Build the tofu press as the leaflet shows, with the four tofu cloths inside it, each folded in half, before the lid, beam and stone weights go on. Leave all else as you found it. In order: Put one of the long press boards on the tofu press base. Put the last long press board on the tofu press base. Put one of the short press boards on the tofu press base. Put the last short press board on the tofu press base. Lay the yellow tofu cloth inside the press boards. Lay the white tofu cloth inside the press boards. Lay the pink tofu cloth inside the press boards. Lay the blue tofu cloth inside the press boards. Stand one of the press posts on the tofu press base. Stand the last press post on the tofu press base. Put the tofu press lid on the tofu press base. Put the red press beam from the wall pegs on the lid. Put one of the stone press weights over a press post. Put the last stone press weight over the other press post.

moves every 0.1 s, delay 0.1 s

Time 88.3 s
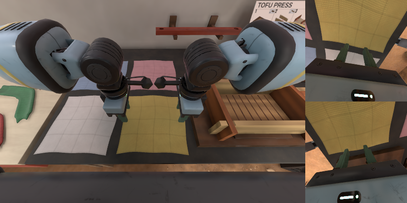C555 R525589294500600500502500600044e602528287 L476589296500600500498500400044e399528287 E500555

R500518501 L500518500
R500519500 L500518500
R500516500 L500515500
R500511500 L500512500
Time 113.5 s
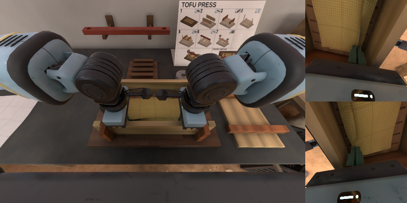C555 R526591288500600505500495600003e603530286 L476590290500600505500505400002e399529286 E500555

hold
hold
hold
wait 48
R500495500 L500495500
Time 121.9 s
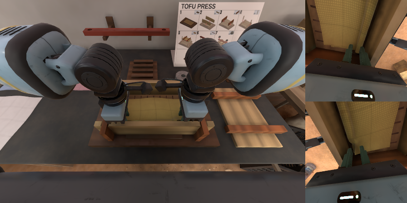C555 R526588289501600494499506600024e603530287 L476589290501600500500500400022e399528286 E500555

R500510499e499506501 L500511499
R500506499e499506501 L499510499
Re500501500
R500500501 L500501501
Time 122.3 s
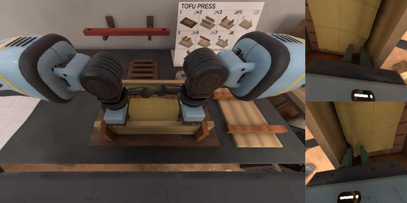C555 R526591289501600494499506600024e603532287 L476592290501600500500500400022e399531287 E500555

R500501500500500500497
R500500500500500500496 L500500500
L500495500
L500489500
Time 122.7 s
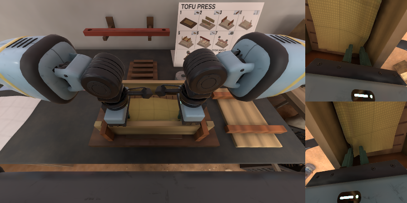C555 R526591289501600494499506600020e603532287 L476592290501600500500500400022e399531287 E500555

R500500500 L500484500
L500483500
R500500500499500500503 L500482500
L500481501
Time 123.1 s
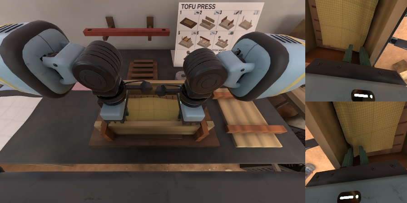C555 R526591289501600494499506600020e603532287 L476586290501600500500500400022e399528286 E500555

R500500500500500500500 L500481502
L500480503
L500476506e502484497
L500475507
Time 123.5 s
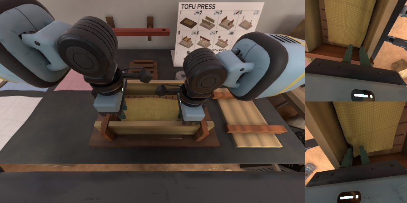C555 R526591289501600493499507600023e603532287 L476577291501600500500500400022e399524285 E500555

L500479506
L500486504
L500493502
hold
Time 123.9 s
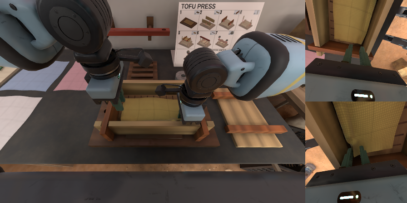C555 R526591289501600493499507600023e603532287 L476569294501600500500500400022e399519284 E500555

hold
hold
R500496500
R500491501
R500487501
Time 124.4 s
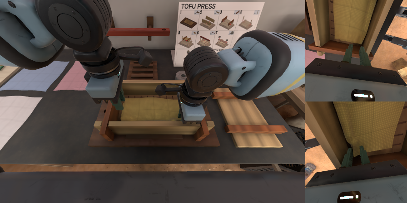C555 R526590289501600493499507600023e603532287 L476568294501600500500500400022e399518284 E500555

R500487501500500500497
R500489501
R500492502500500500495
R501496503
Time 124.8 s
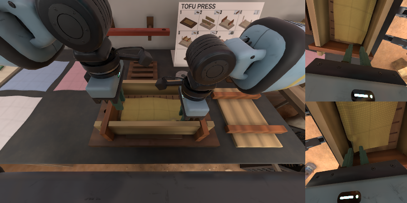C555 R526585289501600493499507600015e603529287 L476568294501600500500500400022e399518284 E500555

R501500504
R501503503
R501505500
R500507498
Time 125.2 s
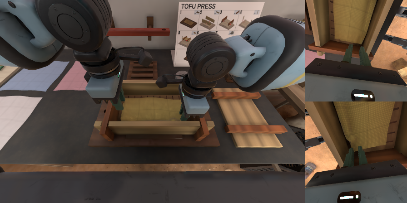C555 R527585291501600493499507600015e603529287 L476568294501600500500500400022e399518284 E500555

R500508497500500500497
R500509497
R500508497e500501500
R500508496
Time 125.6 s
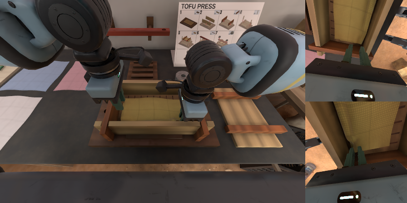C555 R527589289501600493499507600012e603531287 L476568294501600500500500400022e399518284 E500555

R500508496
R500507497
R500505497
hold
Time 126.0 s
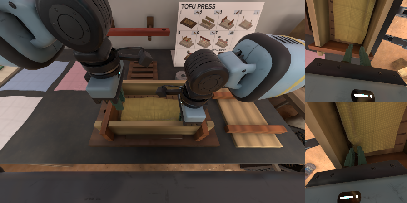C555 R527592288501600493499507600012e603532287 L476568294501600500500500400022e399518284 E500555

hold
hold
R500495501
R500489501
